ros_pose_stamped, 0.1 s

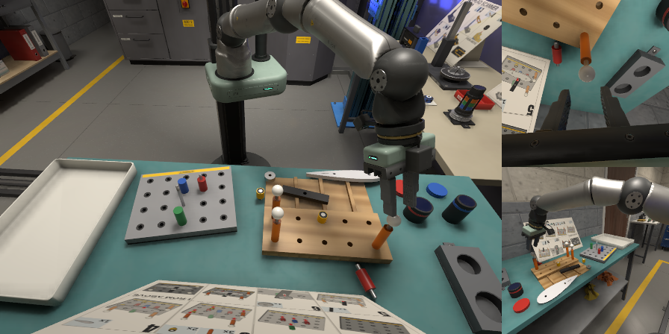R 856 121 172, 46 7 -88, -14 99 0, 38. Base. Camera 1044 -209 538, -69 19 -70, 27 96 -1
pose: {position: {x: 0.8557, y: 0.1207, z: 0.1716}, orientation: {x: -0.070, y: 0.968, z: 0.018, w: 0.240}}
gripper: {position: 0.0379}
base: {forward: 0.0000, left: 0.0000, turn_left: 0.000}

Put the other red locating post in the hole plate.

pose: {position: {x: 0.8595, y: 0.1248, z: 0.1316}, orientation: {x: -0.072, y: 0.967, z: 0.019, w: 0.244}}
